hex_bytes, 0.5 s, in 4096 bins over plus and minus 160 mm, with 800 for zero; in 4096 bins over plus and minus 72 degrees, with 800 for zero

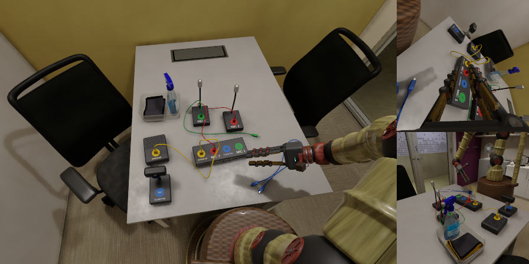R 217 697 307, -88 47 13, -30 -74 60, 29. Base. Head 3 58. Camera 851, 0 85 53, 100 0 0

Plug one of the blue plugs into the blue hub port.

84778E74195086F496C7F800800800800800
